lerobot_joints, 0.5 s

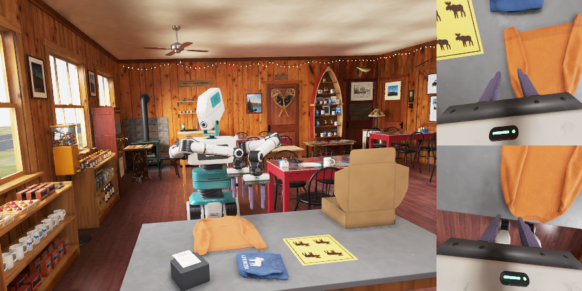R joints 105 -9 -99 89 -77 80 96, 347 123 144, 5 -1 -100, -1 -100 1, 48. L joints 108 23 -115 68 -70 77 40, 589 171 158, 7 0 -100, 0 -100 0, 47. Torso joints 355. Base. Camera 1981 -195 672, -98 12 -13, 13 99 -4
{"right_j1.pos": 104.9, "right_j2.pos": -9.4, "right_j3.pos": -99.2, "right_j4.pos": 88.7, "right_j5.pos": -77.4, "right_j6.pos": 79.7, "right_j7.pos": 96.2, "right_grip.pos": 38, "left_j1.pos": 107.7, "left_j2.pos": 23.2, "left_j3.pos": -115.2, "left_j4.pos": 68.3, "left_j5.pos": -70.4, "left_j6.pos": 76.9, "left_j7.pos": 40.1, "left_grip.pos": 37, "t1.pos": 355.4, "forward.pos": 0.0, "left.pos": 0.0, "turn_left.pos": 0.0}

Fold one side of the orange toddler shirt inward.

{"right_j1.pos": 105.5, "right_j2.pos": -9.9, "right_j3.pos": -98.7, "right_j4.pos": 87.1, "right_j5.pos": -77.2, "right_j6.pos": 80.3, "right_j7.pos": 95.3, "right_grip.pos": 38, "left_j1.pos": 106.4, "left_j2.pos": 21.4, "left_j3.pos": -115.1, "left_j4.pos": 65.4, "left_j5.pos": -70.0, "left_j6.pos": 77.5, "left_j7.pos": 39.1, "left_grip.pos": 37, "t1.pos": 355.4, "forward.pos": -0.1, "left.pos": 0.0, "turn_left.pos": 0.0}
